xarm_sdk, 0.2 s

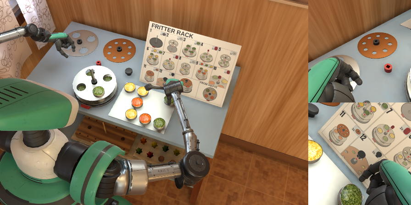R 588 -201 50, -1 0 -100, 94 34 0, 42, tips 15 8 124, 15 86 126, 6 44 74, -10 40 66, -22 39 60. L 590 340 96, -7 -40 -91, -99 17 1, 20, tips 15 -22 124, 15 -71 125, 6 -44 74, -10 -40 66, -21 -39 60. Base. Camera -187 -507 1213, 51 25 -83, 43 -90 -1
right.set_servo_cartesian([588.2, -201.4, 49.7, -179.7, -0.2, 109.9])
right.set_gripper_position(369)
right.move_thumb(14.9, 8.3, 124.3)
right.move_index(15.0, 86.1, 125.7)
right.move_middle(6.5, 43.7, 73.9)
right.move_ring(-9.8, 40.0, 66.2)
right.move_little(-21.5, 38.8, 59.7)
left.set_servo_cartesian([589.8, 339.5, 96.4, 179.5, -23.8, -99.3])
left.set_gripper_position(174)
left.move_thumb(15.0, -22.5, 124.5)
left.move_index(15.3, -70.8, 125.1)
left.move_middle(6.3, -43.5, 74.3)
left.move_ring(-10.0, -40.3, 66.1)
left.move_little(-21.1, -39.0, 59.6)
base.move(0.0, 0.0, 0.0)

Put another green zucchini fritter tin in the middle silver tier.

right.set_servo_cartesian([588.1, -201.1, 33.0, -179.8, -0.2, 109.9])
right.set_gripper_position(301)
right.move_thumb(14.8, 13.3, 124.3)
right.move_index(15.0, 81.1, 125.7)
right.move_middle(6.5, 43.7, 74.0)
right.move_ring(-9.9, 40.1, 65.9)
right.move_little(-21.3, 38.8, 59.7)
left.set_servo_cartesian([589.9, 339.4, 96.2, 179.5, -23.8, -99.3])
left.set_gripper_position(171)
left.move_thumb(15.1, -22.5, 125.0)
left.move_index(15.1, -70.9, 125.1)
left.move_middle(6.4, -43.6, 74.7)
left.move_ring(-9.8, -40.3, 66.6)
left.move_little(-20.7, -39.0, 59.6)
